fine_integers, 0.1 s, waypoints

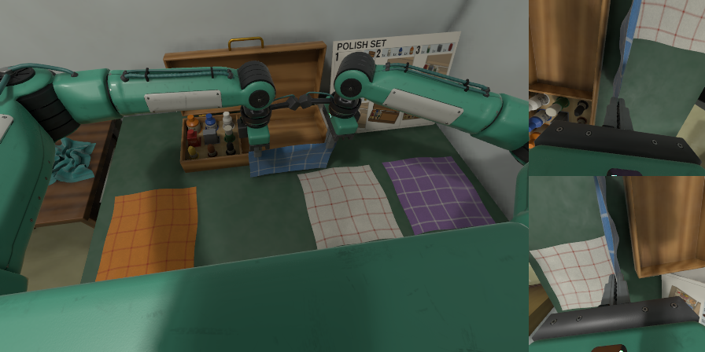R 511 -251 920, 0 0 -100, 100 -1 0, 3. L 510 -46 918, 0 1 -100, -100 -1 0, 2. Base. Head -8 58. Camera 124 -11 1412, 52 -7 -85, -14 -99 0
51084,-25076,91955,-22286,-22134,-18,252,50981,-4559,91792,-22312,22057,116,249,0,0,0,-1390,10108

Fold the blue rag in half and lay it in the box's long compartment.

54360,-25569,91540,-22456,-22029,-26,0,54259,-5057,91410,-22167,22283,95,0,-46,-3,-5,-1411,10107
